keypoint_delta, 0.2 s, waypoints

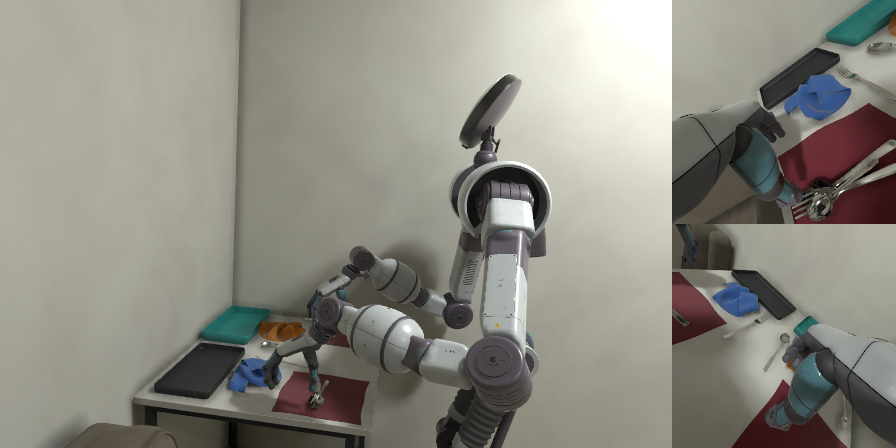R 8 587 1629, 1 100 1, -99 1 -16, 86, tips 22 5 153, 30 112 155, 6 111 154. L -84 635 1207, 0 100 0, 99 0 -16, 92, tips 21 -3 153, 30 -115 154, 6 -115 154. Base. Camera 704, 1 14 99, 100 -6 0

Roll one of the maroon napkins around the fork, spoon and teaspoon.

R477516432482500495517499504t500508500i500490500m500490500 L490502493478499497521499500t500489500i500512500m500511500 B500500500
